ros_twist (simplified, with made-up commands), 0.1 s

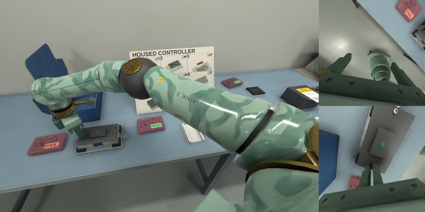R 611 -19 55, 0 -1 -100, -100 -9 0, 8. L 456 242 242, 0 0 -100, 0 -100 0, 110. Base. Head -39 41. Camera 158 -53 495, 58 -47 -66, -63 -78 0

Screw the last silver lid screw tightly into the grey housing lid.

right_twist: {linear: {x: 0.000, y: 0.000, z: 0.010}, angular: {x: 0.00, y: 0.01, z: 0.16}}
right_gripper: {position: 0.023}
left_twist: {linear: {x: 0.000, y: 0.000, z: 0.000}, angular: {x: 0.00, y: 0.00, z: 0.00}}
left_gripper: {position: 0.110}
cmd_vel: {linear: {x: 0.000, y: 0.000}, angular: {z: 0.00}}
head: {pan: 0.00, tilt: 0.00}
